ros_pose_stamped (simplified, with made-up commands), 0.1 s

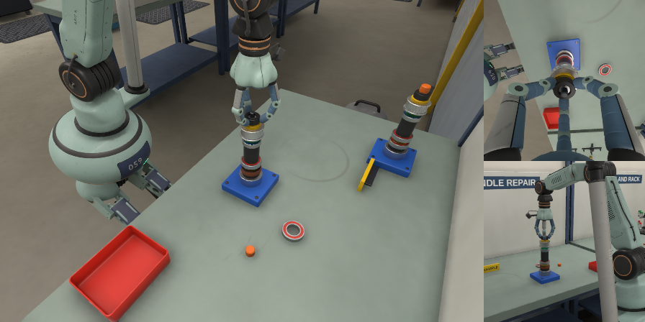R 473 23 236, 0 0 -100, 75 -66 0, 30, tips 0 -23 146, 19 12 146, -20 11 146. Base. Camera 708 -458 597, -35 64 -68, 88 48 0
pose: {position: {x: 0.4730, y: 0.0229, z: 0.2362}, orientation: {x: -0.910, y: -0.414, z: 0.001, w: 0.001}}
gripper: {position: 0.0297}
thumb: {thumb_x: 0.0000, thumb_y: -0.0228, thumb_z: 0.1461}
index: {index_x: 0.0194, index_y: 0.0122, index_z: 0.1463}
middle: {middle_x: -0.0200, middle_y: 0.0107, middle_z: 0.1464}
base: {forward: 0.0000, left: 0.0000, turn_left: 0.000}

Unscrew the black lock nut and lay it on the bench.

pose: {position: {x: 0.4730, y: 0.0231, z: 0.2369}, orientation: {x: -0.769, y: -0.639, z: -0.001, w: 0.004}}
gripper: {position: 0.0152}
thumb: {thumb_x: 0.0000, thumb_y: -0.0127, thumb_z: 0.1424}
index: {index_x: 0.0069, index_y: 0.0029, index_z: 0.1397}
middle: {middle_x: -0.0058, middle_y: 0.0038, middle_z: 0.1397}
